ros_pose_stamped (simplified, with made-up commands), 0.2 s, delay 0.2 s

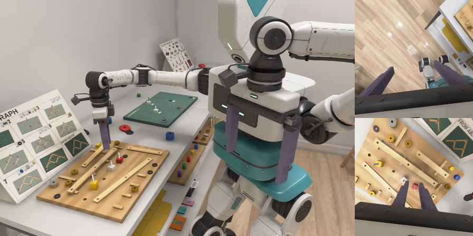R 477 -339 898, -1 0 -100, -44 -90 0, 32. L 349 268 1107, 0 0 -100, 0 -100 0, 128. Base. Camera 755 585 1442, -50 -75 -43, -83 56 -2
right_pose: {position: {x: 0.4765, y: -0.3395, z: 0.8981}, orientation: {x: 0.974, y: -0.225, z: -0.006, w: 0.001}}
right_gripper: {position: 0.0318}
left_pose: {position: {x: 0.3492, y: 0.2682, z: 1.1070}, orientation: {x: -1.000, y: 0.001, z: -0.001, w: 0.000}}
left_gripper: {position: 0.1280}
base: {forward: 0.0000, left: 0.0000, turn_left: 0.000}

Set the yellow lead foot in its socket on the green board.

right_pose: {position: {x: 0.5559, y: -0.2539, z: 0.8914}, orientation: {x: 0.955, y: -0.297, z: -0.002, w: 0.001}}
left_pose: {position: {x: 0.3492, y: 0.2684, z: 1.1069}, orientation: {x: -1.000, y: 0.001, z: -0.001, w: -0.001}}
base: {forward: -0.0001, left: 0.0000, turn_left: 0.000}
